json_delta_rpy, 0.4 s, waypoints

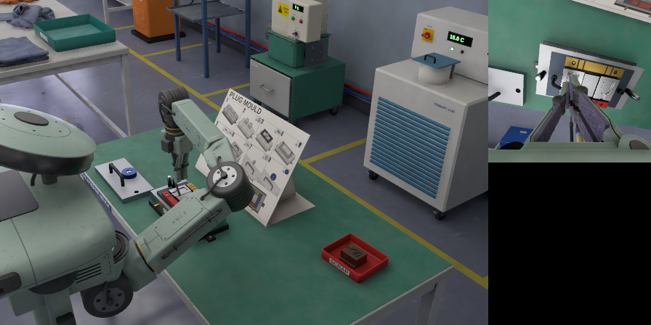R 591 325 122, 1 0 -100, 22 -98 0, 0. Base. Camera -31 -950 984, 48 72 -50, 83 -56 0

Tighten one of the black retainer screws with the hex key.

{"arm": {"position": {"x": 17.2, "y": -7.1, "z": -14.2}, "rotation": {"roll": 0.0, "pitch": 0.0, "yaw": -12.3}}, "base": {"forward": 0.1, "left": 0.0, "turn_left": 0.0}}
